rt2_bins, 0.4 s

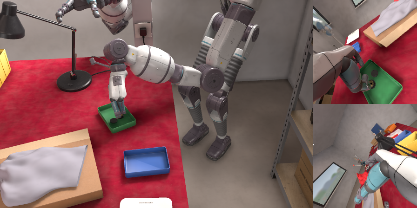R 759 -148 418, 75 66 -10, 66 -75 -1, 119, tips 21 -14 152, 30 130 154, 6 130 154. L 783 53 59, 1 1 -100, -62 -79 -1, 19, tips 24 -31 133, 25 -86 135, 8 -55 93. Camera 1470 921 984, -56 -53 -63, -67 74 -3

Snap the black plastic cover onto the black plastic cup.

0 128 128 128 128 128 128 0 128 128 128 128 128 128 128 128 128 138 119 104 128 127 130 213 128 128 128 128 128 128 128 128 128
